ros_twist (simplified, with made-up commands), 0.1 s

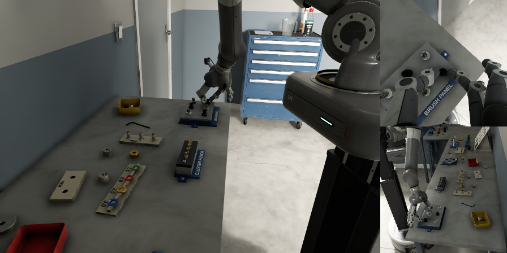R 182 -615 59, 13 -48 -87, -94 -33 4, 17, tips 0 -22 176, 30 97 175, 0 19 178, -30 97 175. Camera 508 483 483, -19 -88 -44, -98 21 2

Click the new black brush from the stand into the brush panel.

twist: {linear: {x: 0.000, y: 0.000, z: 0.000}, angular: {x: 0.00, y: 0.00, z: 0.00}}
gripper: {position: 0.024}
thumb: {thumb_x: 0.000, thumb_y: 0.000, thumb_z: 0.000}
index: {index_x: 0.000, index_y: 0.031, index_z: -0.018}
middle: {middle_x: 0.000, middle_y: 0.000, middle_z: 0.000}
ring: {ring_x: 0.000, ring_y: 0.037, ring_z: -0.028}
